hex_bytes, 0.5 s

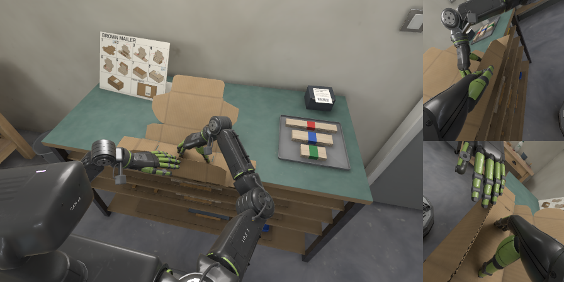R -84 749 598, 0 100 1, -97 -1 24, 96, tips 15 -12 123, 21 106 124, 4 108 124, -13 107 121, -28 104 102. L -225 716 477, 3 100 0, -89 3 -46, 28, tips 56 -104 74, 27 -141 100, 5 -153 102, -17 -146 96, -40 -123 84. Base. Camera 1564, -1 73 68, 100 2 0

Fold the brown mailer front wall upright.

80A8057F98008008000008008008008008008008077E281680080080080080080089E9E76F39C0802998B368008008008008008007F280480480080A81980380B80D800800800
